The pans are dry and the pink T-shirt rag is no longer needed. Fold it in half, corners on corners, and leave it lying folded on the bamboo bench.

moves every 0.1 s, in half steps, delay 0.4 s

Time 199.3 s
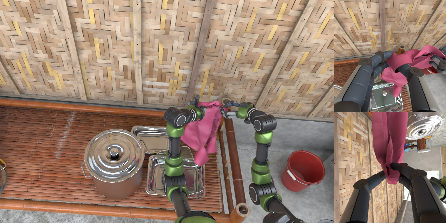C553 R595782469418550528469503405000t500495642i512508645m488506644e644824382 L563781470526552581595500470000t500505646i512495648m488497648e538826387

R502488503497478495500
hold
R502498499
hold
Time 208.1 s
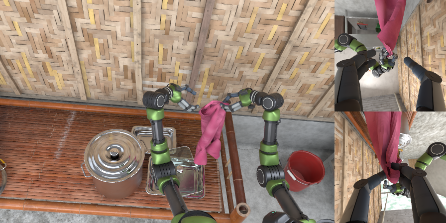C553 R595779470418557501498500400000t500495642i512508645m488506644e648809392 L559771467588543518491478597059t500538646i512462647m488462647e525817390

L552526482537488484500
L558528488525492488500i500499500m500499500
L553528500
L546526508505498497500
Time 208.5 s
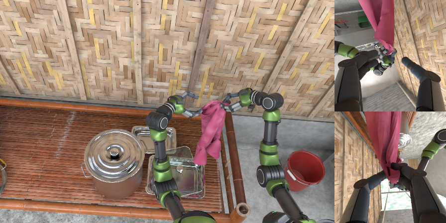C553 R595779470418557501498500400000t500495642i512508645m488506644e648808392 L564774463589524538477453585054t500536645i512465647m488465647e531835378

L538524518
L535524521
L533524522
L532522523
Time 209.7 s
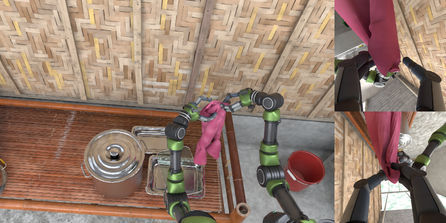C553 R595779470418557501498500400000t500495642i512508645m488506644e648808392 L581785470589518542473447580055t500537645i512464647m488464647e543844371

L502500499t500495500i500505500m500505500
hold
L500502500t500495500i500505500m500505500
L500502500t500495500i500505500m500505500
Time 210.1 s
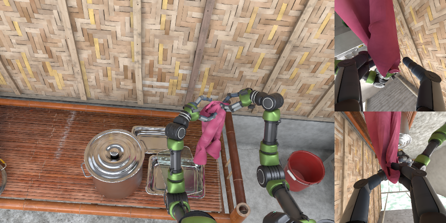C553 R595779470418557501498500400000t500495642i512508645m488506644e648808392 L581785470589518542473447580055t500537645i512464647m488464647e543844371

Lt500495500i500505500m500505500
L503500501t500495500i500505500m500505500
Lt500495500i500505500m500505500
Lt500495500i500505500m500505500
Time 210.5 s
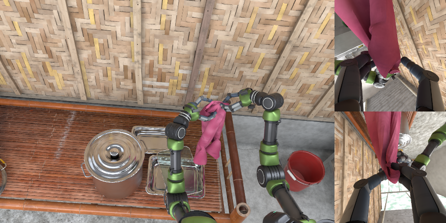C553 R595779470418557501498500400000t500495642i512508645m488506644e648808392 L581786471589518542473447580042t500530645i512470647m488470647e543844370

Lt500495500i500505500m500505500
Lt500495500i500505500m500505500
L501500497t500495500i500505500m500505500
Lt500495500i500505500m500505500
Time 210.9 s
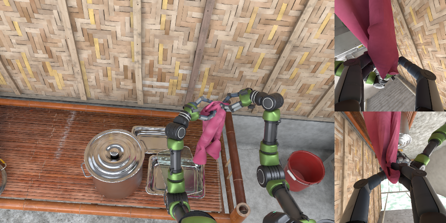C553 R595779470418557501498500400000t500495642i512508645m488506644e648808392 L581786471589518542473447580030t500524645i512476647m488476647e543844371

Lt500495500i500505500m500505500
Lt500495500i500505500m500505500
Lt500495500i500505500m500505500
Lt500495500i500505500m500505500
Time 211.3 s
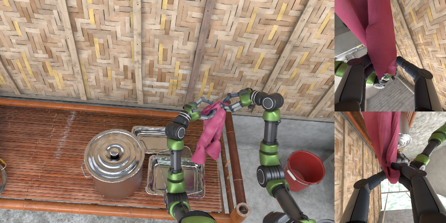C553 R595779470418557501498500400000t500495642i512508645m488506644e648808392 L581786471589518542473447580019t500518645i512482647m488482647e543844370

Lt500495500i500505500m500505500
Lt500495500i500506500m500505500
Lt500495500i500506500m500505500
Lt500495500i500506500m500506500
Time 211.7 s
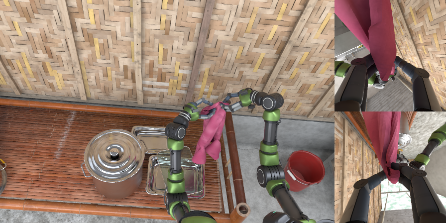C553 R595779470418557501498500400000t500495642i512508645m488506644e648808392 L581786471589518542473447580009t500513645i512487647m488487647e543844370

Lt500494499i500507499m500506499
Lt500498499i500508499m500507499
Lm500508499
Li500503498
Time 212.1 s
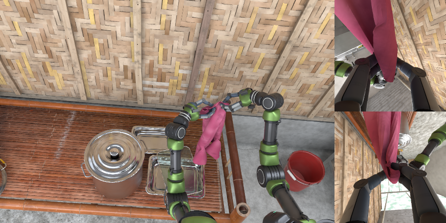C553 R595779470418557501498500400000t500495642i512508645m488506644e648808392 L581786471589518542473447580001t500510647i512491648m488491648e543844370

Lt500485494i500511495m500510495
Lt500474486i500519490m500517490
Lt500466479i500526485m500524485
Lm500524486
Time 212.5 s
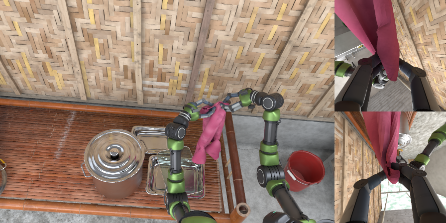C553 R595779470418557501498500400000t500495642i512508645m488506644e648808392 L581786471589518542473447580001t500512647i512494648m488494649e543844370

hold
hold
hold
hold
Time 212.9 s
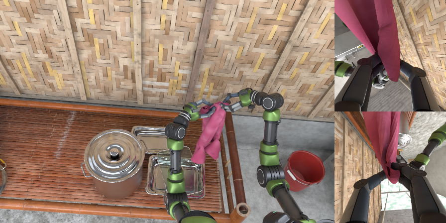C553 R595779470418557501498500400000t500495642i512508645m488506644e648808392 L581786471589518542473447580000t500510646i512494648m488494647e543844370

hold
hold
hold
hold
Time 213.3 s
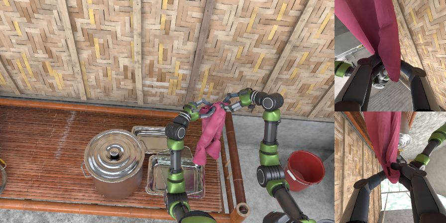C553 R595779470418557501498500400000t500495642i512508645m488506644e648808392 L581786471589518542473447580000t500510646i512494648m488494647e543844370

hold
hold
hold
hold
hold
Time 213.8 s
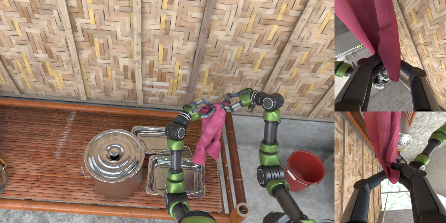C553 R595779470418557501498500400000t500495642i512508645m488506644e648808392 L581786471589518542473447580000t500510646i512494648m488494647e543844370

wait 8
R501494497 L499484498489504504500
R499490498501500502500 L497472499476508507500
R499484498500500504500 L495460499465510511500
R498484497 L492458498459512512500
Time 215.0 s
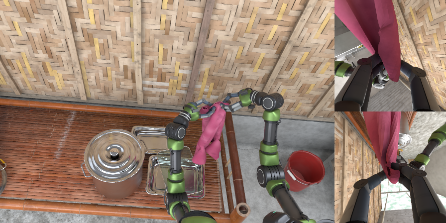C553 R595779470418557501498500400000t500495642i512508645m488506644e648808392 L581786471589518542473447580000t500510646i512494648m488494647e543844370

R498482497500500504500 L494454497454514512500
R498482497 L494452497454514512500
R499482498500500504500 L494452497455514514500
R499484498 L494454497457512513500
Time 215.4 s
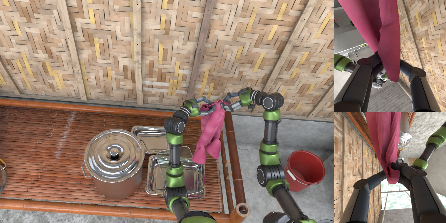C553 R594777470417556501498500400000t500495642i512508645m488506644e648808392 L581781471590529533480461590000t500510646i512494648m488494647e541836379

R501486497500500504500 L495460499463512512500
R500488496 L496466498468510509500
L498478497481506506500
R501494497
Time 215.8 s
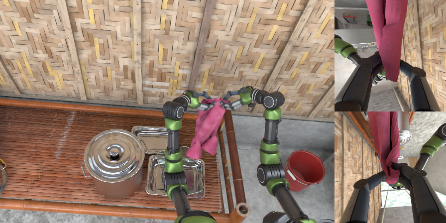C553 R594774470416554501498500400000t500495642i512508645m488506644e648806393 L579773471589543513491489599000t500509646i512493648m488494647e538820391

hold
Lt500469481
L501498497500500500500
hold
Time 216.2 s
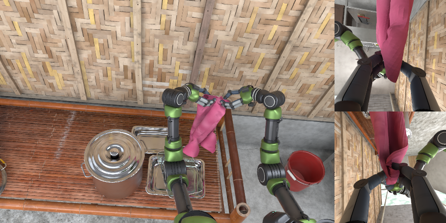C553 R594773470415553501498500400000t500495642i512508645m488506644e648806393 L579770470588547505494500600000t500509646i512494648m488494647e537811396

hold
hold
hold
hold
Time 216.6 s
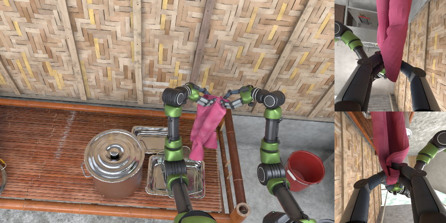C553 R594773470415553501498500400000t500495642i512508645m488506644e648806393 L579770470588547505494500600000t500509646i512494648m488494647e537811396

hold
hold
hold
hold
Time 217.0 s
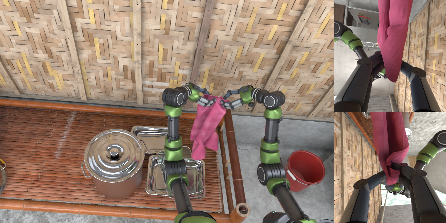C553 R594773470415553501498500400000t500495642i512508645m488506644e648806393 L579770470588547505494500600000t500509646i512494648m488494647e537811396

hold
hold
hold
hold
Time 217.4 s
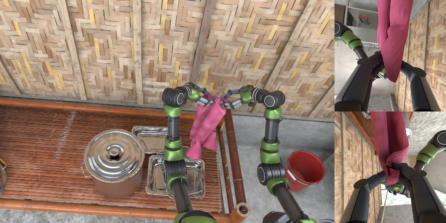C553 R594773470415553501498500400000t500495642i512508645m488506644e648806393 L579770470588547505494500600000t500509646i512494648m488494647e537811396

hold
hold
hold
hold
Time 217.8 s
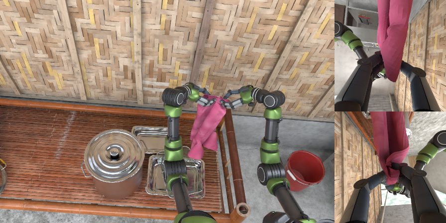C553 R594773470415553501498500400000t500495642i512508645m488506644e648806393 L579770470588547505494500600000t500509646i512494648m488494647e537811396

hold
hold
hold
hold
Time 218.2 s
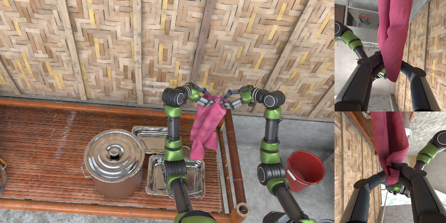C553 R594773470415553501498500400000t500495642i512508645m488506644e648806393 L579770470588547505494500600000t500509646i512494648m488494647e537811396

hold
hold
hold
hold
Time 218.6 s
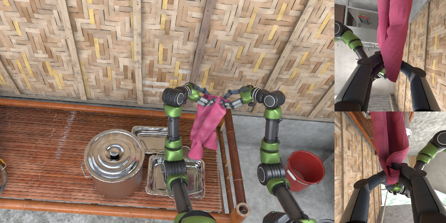C553 R594773470415553501498500400000t500495642i512508645m488506644e648806393 L579770470588547505494500600000t500509646i512494648m488494647e537811396

hold
hold
hold
hold
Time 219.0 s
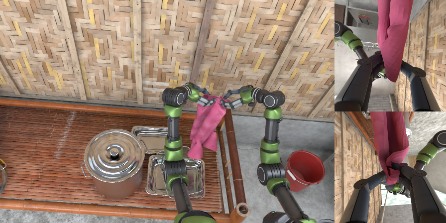C553 R594773470415553501498500400000t500495642i512508645m488506644e648806393 L579770470588547505494500600000t500509646i512494648m488494647e537811396

hold
hold
hold
hold
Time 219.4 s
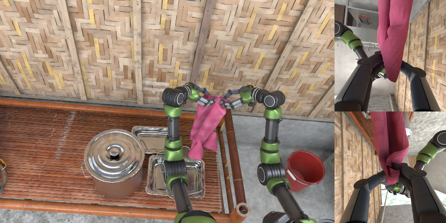C553 R594773470415553501498500400000t500495642i512508645m488506644e648806393 L579770470588547505494500600000t500509646i512494648m488494647e537811396

Rt500517490i500483492m500487494
Rt500505497i500494497m500497498
Rt500489502i500508501m500511502
Rt500483504i500514502m500516503
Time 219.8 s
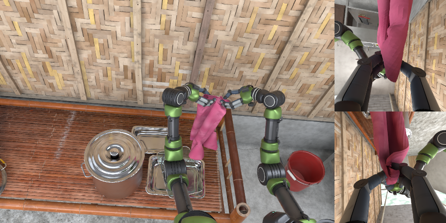C553 R594773470415553501498500400000t500495642i512508645m488506644e648806393 L579770470588547505494500600000t500509646i512494648m488494647e537811396

Rt500481504i500515502m500517503
Rt500489502i500509501m500509501
Rt500497500i500503500
hold
hold
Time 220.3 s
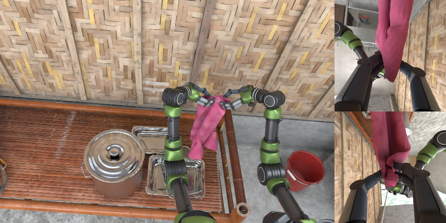C553 R594773470415553501498500400022t500480645i512519647m488519646e648806393 L579770470588547505494500600000t500508646i512494648m488495647e537811396

hold
R525486495t500496500i500505500m500505500 L499498498
R550474495499500503500t500487500i500513500m500513500 L497498499
R576460491500500504500t500485500i500515500m500515500 L495498499
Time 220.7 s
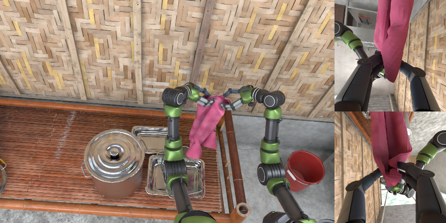C553 R594773470415553501498500400029t500476645i512522647m488522646e648806393 L579770470588547505494500600000t500508646i512494648m488495647e537811396

R586454493 L489498497500498500500
R586452490501500506500 L482498497501488497500
R580452491500502509500 L474498494501478497500
R578454488500504512500 L465498495502470496500
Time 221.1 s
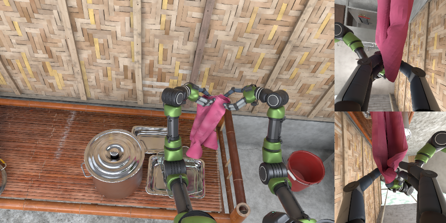C553 R600769470415552501498500400049t500466645i512532647m488532646e652804394 L578770471588547505494500600000t500508646i512494648m488495647e537811396

R578452488500504512500 L459496493502470496500
R570456490500504509500 L458498494500474496500
R557464491501502506500 L463498496501480497500
R535478494 L476498498
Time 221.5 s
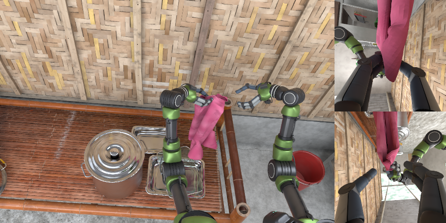C553 R614761469412548502497500400059t500461645i512537647m488538646e661801395 L574770471588546515484500599000t500508646i512494648m488495647e535814394

L489498497
hold
hold
hold
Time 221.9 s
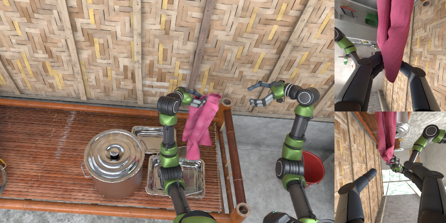C553 R625755468410544504495500400060t500461645i512537647m488538646e668799395 L567770471586544526471500596000t500508646i512494648m488495647e533817392

hold
R500498496
R498498497
hold
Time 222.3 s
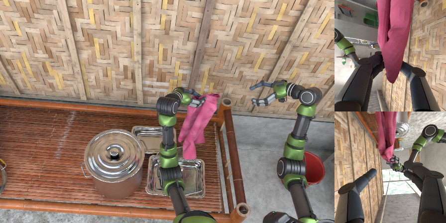C553 R625755468410544504496500400060t500461645i512537647m488538646e669798395 L567770470586544527471500596000t500508646i512494648m488495647e533817392

hold
hold
hold
hold
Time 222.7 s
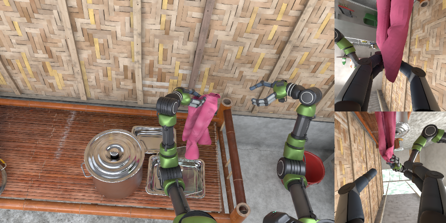C553 R625755468410544504496500400060t500461645i512537647m488538646e669798395 L567770470586544527471500596000t500508646i512494648m488495647e533817392

hold
hold
hold
hold
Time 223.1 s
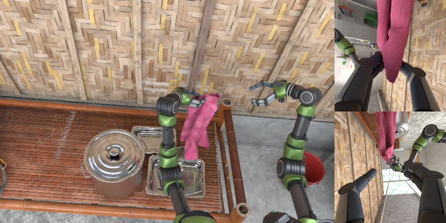C553 R625755468410544504496500400060t500461645i512537647m488538646e669798396 L567770470586544527471500596000t500508646i512494648m488495647e533817392

hold
hold
hold
hold
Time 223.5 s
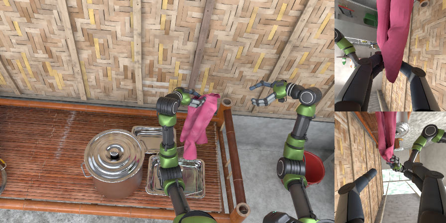C553 R625755468410544504496500400060t500461645i512537647m488538646e669798396 L567770470586544527471500596000t500508646i512494648m488495647e533817392

hold
hold
hold
hold
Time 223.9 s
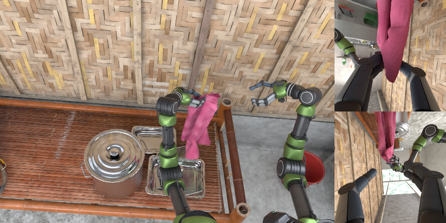C553 R625755468410544504496500400060t500461645i512537647m488538646e669798396 L567770470586544527471500596000t500508646i512494648m488495647e533817392

hold
hold
hold
hold
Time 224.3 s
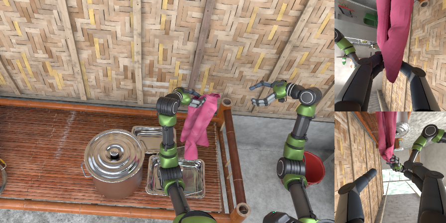C553 R625755468410544504496500400060t500461645i512537647m488538646e669798396 L567770470586544527471500596000t500508646i512494648m488495647e533817392

hold
hold
hold
hold
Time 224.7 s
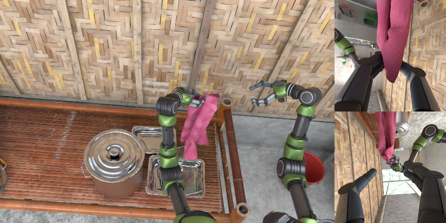C553 R625755468410544504496500400060t500461645i512537647m488538646e669798396 L567770470586544527471500596000t500508646i512494648m488495647e533817392

hold
hold
hold
hold
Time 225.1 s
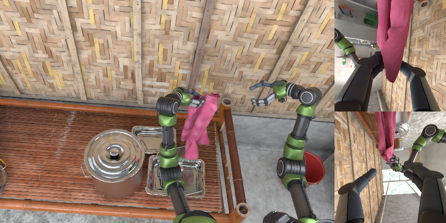C553 R625755468410544504496500400060t500461645i512537647m488538646e669798396 L567770470586544527471500596000t500508646i512494648m488495647e533817392

hold
hold
hold
R500486488500504504500 L491480496499490498500
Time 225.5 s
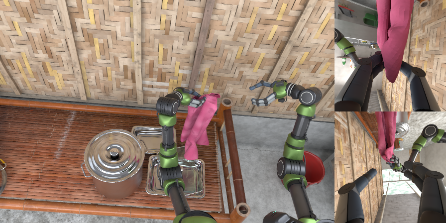C553 R625755468410544504496500400060t500461645i512537647m488538646e669798396 L567770470586544527471500596000t500508646i512494648m488495647e533817392

R498470480500506509500 L481462495501480497500
R496450468502510512500 L465438490501470497500
R492436461503512514500 L454424487502462499500
R489426456503514517500 L439418486502456499500
R486422455503514517500 L430416487502454499500
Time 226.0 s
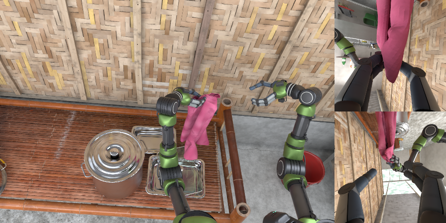C553 R625754467410543505495500400060t500461645i512537647m488538646e669799395 L566769471585544529468500595000t500508646i512494648m488495647e533817392

R484418452501514518500 L417420488501452497500
R478416450503514517500 L407422486502452496500
R473416449504514519500 L395428486503452498500
R469418449504512519500 L390432485503454498500
